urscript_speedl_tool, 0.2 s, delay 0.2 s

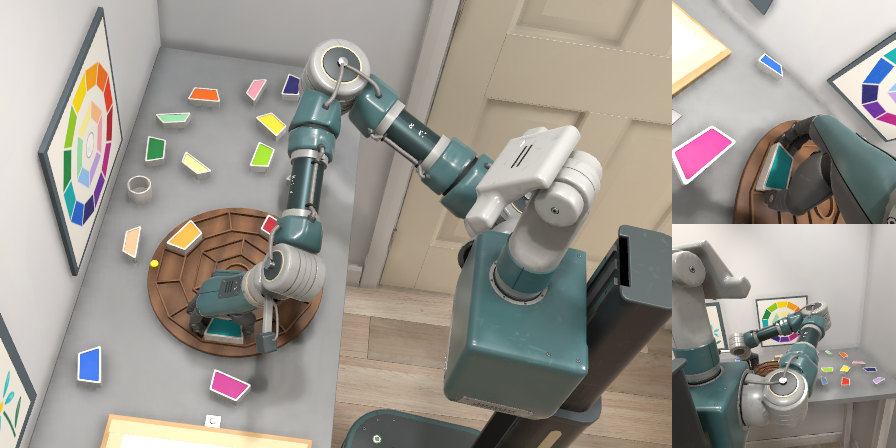R -52 1146 627, 3 100 8, -99 2 14, 50, tips 13 11 125, 24 78 126, 6 74 126, -10 42 56, -22 42 50. Base. Camera 1181, 9 80 59, 99 -11 0

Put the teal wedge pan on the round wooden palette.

speedl(in_tool([0.000, 0.000, 0.000, 0.00, 0.00, 0.00]), a=5)
rq_move(116)
set_thumb([-0.003, -0.031, 0.000])
set_index([-0.001, 0.015, 0.000])
set_middle([0.000, 0.020, 0.000])
set_ring([0.001, -0.005, 0.000])
set_little([0.000, 0.000, 0.000])
set_base([0.000, 0.000, 0.00])
